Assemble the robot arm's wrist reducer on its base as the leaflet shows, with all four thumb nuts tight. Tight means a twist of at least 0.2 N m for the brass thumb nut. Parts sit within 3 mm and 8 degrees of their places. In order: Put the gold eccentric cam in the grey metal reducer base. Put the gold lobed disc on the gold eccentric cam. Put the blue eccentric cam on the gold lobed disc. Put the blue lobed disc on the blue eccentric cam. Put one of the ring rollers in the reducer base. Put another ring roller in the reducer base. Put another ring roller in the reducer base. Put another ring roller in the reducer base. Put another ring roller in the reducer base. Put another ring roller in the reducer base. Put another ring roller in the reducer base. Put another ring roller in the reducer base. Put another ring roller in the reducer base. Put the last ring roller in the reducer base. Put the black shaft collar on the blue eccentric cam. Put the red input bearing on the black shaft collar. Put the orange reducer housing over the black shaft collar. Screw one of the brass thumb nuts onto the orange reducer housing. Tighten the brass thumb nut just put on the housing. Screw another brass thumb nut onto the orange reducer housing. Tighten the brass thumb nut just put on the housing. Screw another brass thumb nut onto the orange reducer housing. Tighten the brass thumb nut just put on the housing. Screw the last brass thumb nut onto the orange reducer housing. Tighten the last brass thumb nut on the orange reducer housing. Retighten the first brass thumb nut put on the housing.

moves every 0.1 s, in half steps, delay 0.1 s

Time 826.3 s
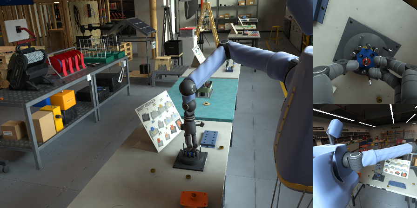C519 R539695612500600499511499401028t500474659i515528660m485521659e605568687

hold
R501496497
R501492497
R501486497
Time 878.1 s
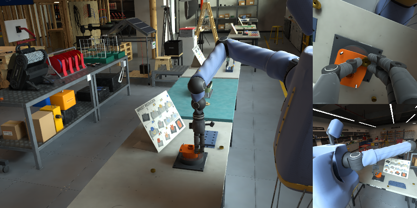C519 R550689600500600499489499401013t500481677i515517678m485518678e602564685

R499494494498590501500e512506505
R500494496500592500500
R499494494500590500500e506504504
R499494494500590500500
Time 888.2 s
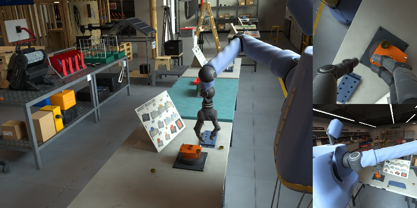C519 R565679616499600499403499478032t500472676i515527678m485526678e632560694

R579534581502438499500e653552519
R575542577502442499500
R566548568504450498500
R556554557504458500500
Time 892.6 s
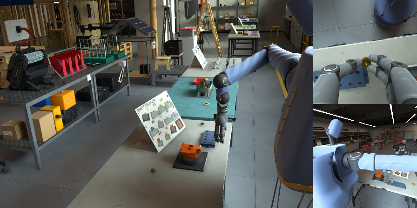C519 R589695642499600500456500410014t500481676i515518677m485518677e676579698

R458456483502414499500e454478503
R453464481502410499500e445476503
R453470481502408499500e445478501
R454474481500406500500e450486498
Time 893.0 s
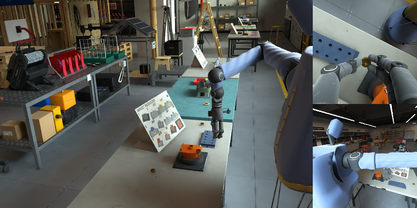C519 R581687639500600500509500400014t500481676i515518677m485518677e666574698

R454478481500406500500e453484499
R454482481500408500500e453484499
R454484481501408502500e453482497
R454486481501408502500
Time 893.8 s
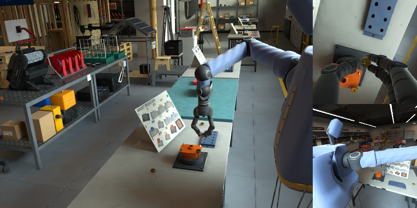C519 R559681632500600499600500500014t500481676i515518677m485518677e641567697

R454492481501406502500e454488489
R456494480501406502500e456492489
R454494481501408502500e456492489
R454496481500406500500e456492489
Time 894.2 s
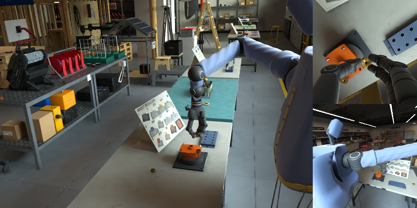C519 R550680629499600500582501558014t500481676i515518677m485518677e630563694

R454498481500406500500e455492487
R454500481501408502500e457494486
R454500481501408502500e457494486
R457506481501410502500e456498484
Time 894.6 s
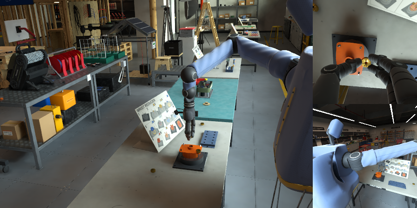C519 R540681625500600499526501597014t500481676i515518677m485518677e618561691

R463510485501426502500e464500487
R474512488501446502500e475502490
R487506493499470503500
R497498495498490501500
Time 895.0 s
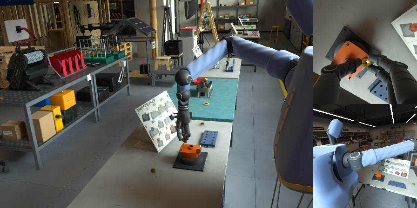C519 R532683622500600499471500596014t500481676i515518677m485518677e609560688

hold
hold
R501504497503500501500i500494497
R501510497
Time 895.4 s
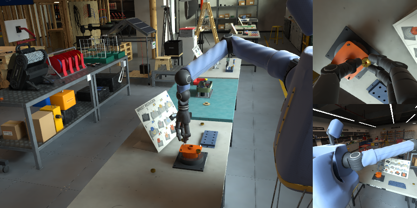C519 R531684622499600499467501594014t500481676i515518677m485518677e609560688

R502508499501500502500
R502504499
R504502498
R504502498
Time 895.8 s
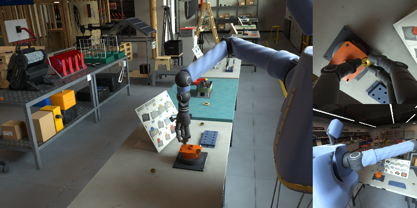C519 R531686622498600499467500594014t500481676i515518677m485518677e609561688

hold
R503500496
R503502496
R501502497
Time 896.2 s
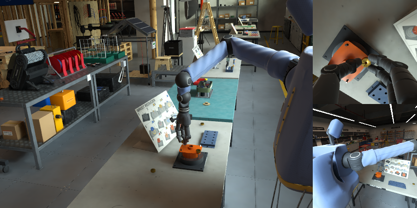C519 R532687622498600499467500594014t500481676i515518677m485518677e609561688

R501502497
R501502497
R501504497
R501504497
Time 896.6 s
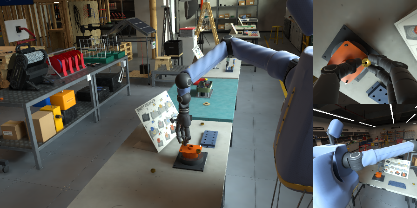C519 R532688622498600499467500594014t500481676i515518677m485518677e609562688

hold
hold
R498498496501528497500
R498500496501558497500t500508497i500496499
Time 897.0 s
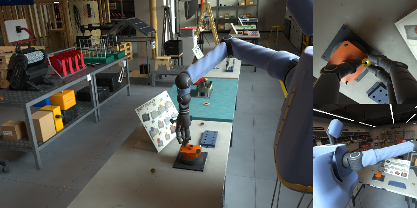C519 R532688622499600500469500595014t500481676i515517677m485518677e609562688

R497500495501578497500e493508499
R498500496500590500500
R496500497500596500500
R496500497500598500500e504514504
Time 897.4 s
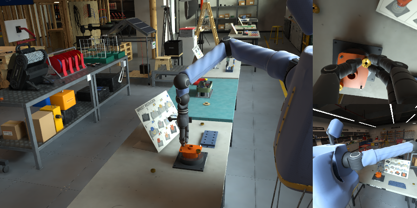C519 R531689622500600500527500596014t500482676i515518677m485518677e607564688

R496500497501598502500
R497498499501596502500
R497500499500596500500e504514503
R497500499500596500500
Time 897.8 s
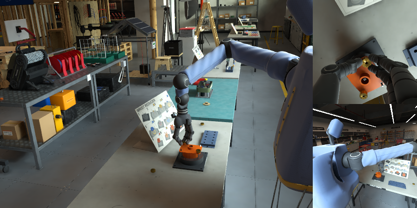C519 R530689623500600500584500554014t500482675i515518677m485519677e607566688

R497498499501596502500e506510504
R498500501501598502500t500506498i500493498m500491497
R498500501501598502500
R498498501501596502500e506510504
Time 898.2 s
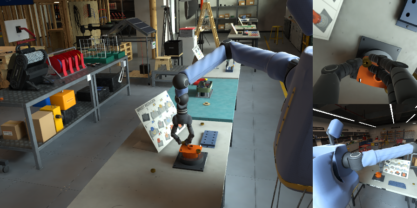C519 R530689623501600500599499486014t500483675i515519677m485519677e607568688

R498500501501596502500
R498500501501596502500
R500498500501598502500e509512504
R500498500501598502500
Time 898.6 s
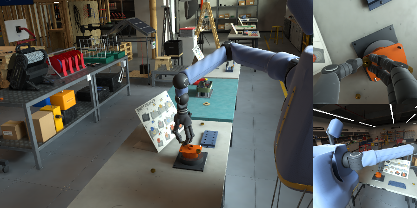C519 R530689624501600500572500431014t500483676i515519677m485519677e608570689

R500500500501598502500
R500500500501596502500e509510504
R500498500501596502500
R499498498501598502500
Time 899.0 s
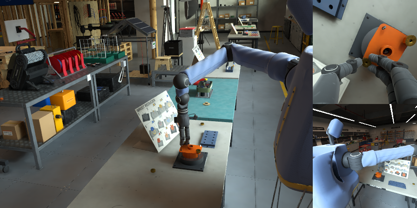C519 R531689624501600500501500400014t500482676i515519677m485518677e610572689

R499498498501600502500
R502500499501598502500e509508504
R502500499501598502500m500494498
R501498497500598500500
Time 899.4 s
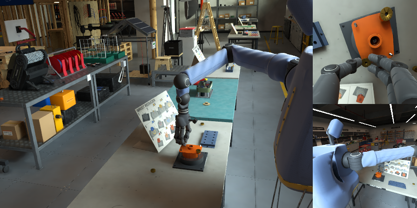C519 R532689624500600500442500419014t500482676i515518677m485517677e610574690

R501498497500598500500e506512504
R501498497501596502500
R501498497501596502500e505506502
R500500496501594502500
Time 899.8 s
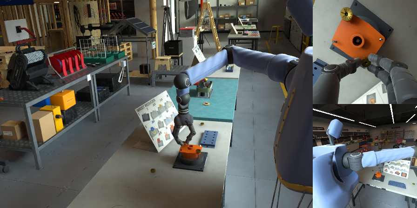C519 R532689623500600500401500486014t500481676i515517677m485517677e611576690

R500500496500584500500e497476499
R501498497500570500500t500506498i500497499m500496499e493452495
R501498497500544500500t500502500i500499500m500499500
R501498497501520502500t500499500i500501500m500501500e502488499
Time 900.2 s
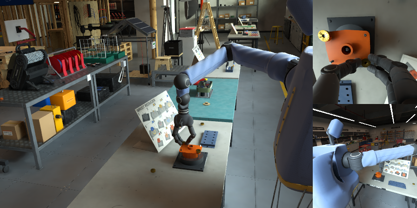C519 R532689623501600500409501541014t500480676i515517677m485517677e609571689

Rt500498500i500503500m500502500
Rt500497500i500504500m500504500
Rm500503500
Ri500502500
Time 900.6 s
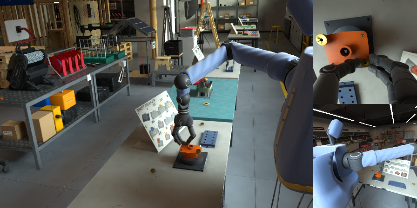C519 R532689623500600500411500545019t500478677i515519677m485519677e609569689

R501496497500496500500t500498499m500501500
R501494497500472500500m500501500
R499490498500446500500t500499500i500501501m500502501
R499488498500426500500i500502501e499490498
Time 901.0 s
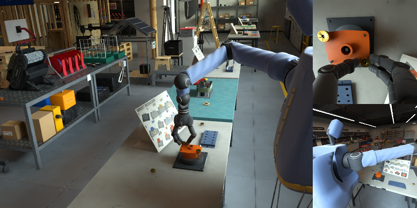C519 R532689623500600500405500532023t500475676i515521677m485521677e609569689

R499490498501412497500e497486499
R502492499502408499500m500501500e499490498
R502494499500408500500e505494502
R500492500500406500500
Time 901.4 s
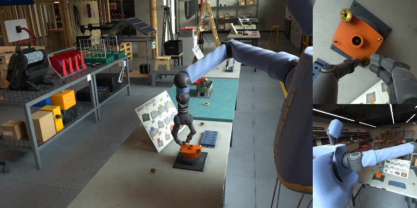C519 R532687623500600500405500469025t500475676i515523678m485523678e609567689

R499496498499406498500
R499498498500404500500e499492498
R499498498500404500500
R501496497500406500500
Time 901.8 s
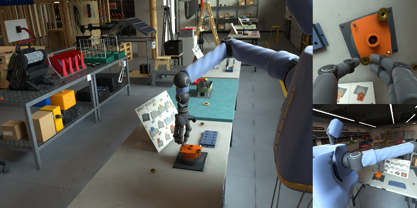C519 R531687624500600500447500415025t500475676i515523678m485523678e609565688

R501496497500406500500e498490496
R499496498500406500500t500499500
R498496496500406500500
R498496496500406500500e496494497
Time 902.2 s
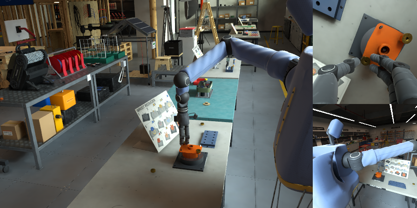C519 R531687624500600500515500401026t500475676i515523678m485523678e608562688

R499498498500406500500
R501496497500406500500e499490498
R503498496500406500500
R500496496500408500500
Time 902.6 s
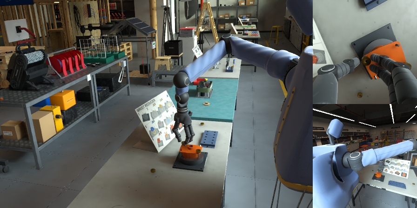C519 R531687624501600500569499428026t500474676i515523678m485523678e607560687

R500496496500406500500e496490496
R500496496500406500500
R502496495500406500500
R502498495500406500500e496490497
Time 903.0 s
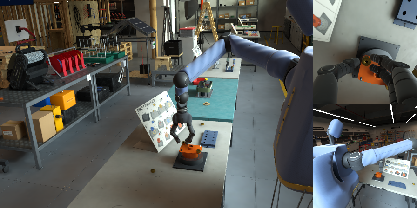C519 R530687623501600500600499498026t500474676i515523678m485523678e606557686

R502498495500406500500
R502496495500406500500
R503496496500406500500e502490499
R503498496500406500500
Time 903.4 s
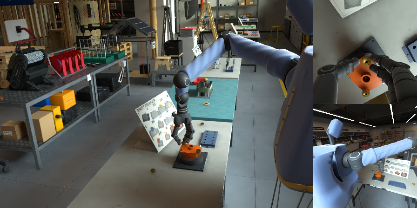C519 R530687623501600500578499563026t500474676i515523678m485523678e605555685

R503500496500406500500e499490498
R503500496500406500500
R504502498500410500500
R504506498500418500500e509524509
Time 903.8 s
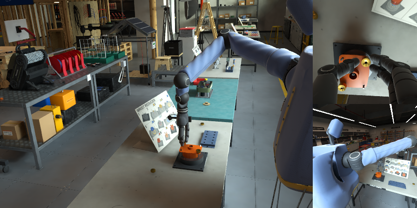C519 R531687622501600500519500598026t500474676i515523678m485523678e604552684

R503504496500434500500t500504500i500497500m500496500
R504502498500460500500t500511500i500490500m500490500
R501498497500484500500t500503500i500498500m500498500
R501498497500496500500t500505498i500496499m500496499
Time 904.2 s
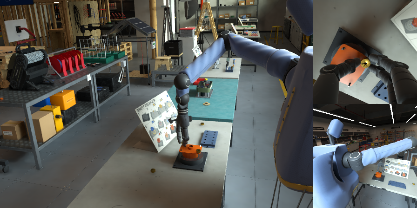C519 R531689623500600500478500598017t500479677i515518678m485519678e604555685

R501498497t500508496i500496498m500494497
hold
Rt500509497i500495499m500492498
R501496497500504500500i500496499m500492498
R501496497500528500500
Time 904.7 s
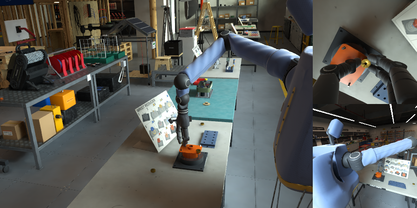C519 R531689622500600500477500597015t500480676i515516677m485519678e604555685

R501496497500554500500
R499496498500574500500
R500496500501588502500
R499496498501594502500e504512503
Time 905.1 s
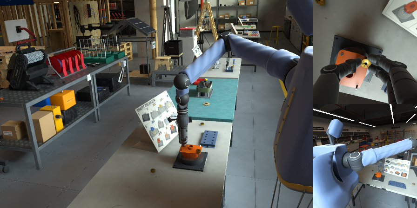C519 R531689623501600500512500599015t500480676i515516677m485519678e605557686

R501496497500596500500
R501496497500592500500
R499496498500594500500e504516504
R501496497501592502500
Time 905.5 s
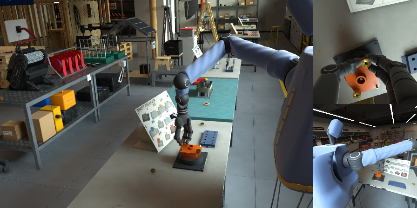C519 R531689623501600500573500568014t500480676i515516677m485519678e606560687

R501496497501594502500
R501496497500594500500e503510501
R501496497500596500500
R501496497501594502500
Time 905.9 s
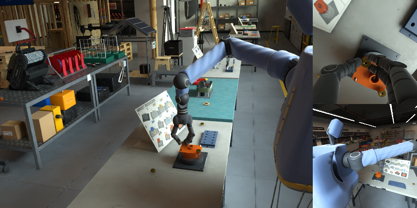C519 R531689623500600500600500505014t500481676i515516677m485519678e607562687

R501496497501594502500
R501496497500592500500e504510503
R501496497500594500500
R500496496500594500500
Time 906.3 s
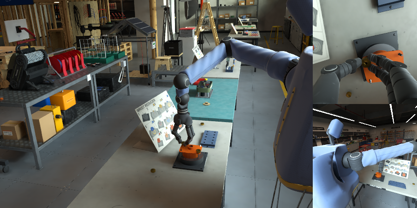C519 R531689624500600500580500440014t500481676i515516677m485519678e608564688

R500496496501594502500e506512504
R501496497501594502500
R500496496500594500500
R500496496500592500500e504510503
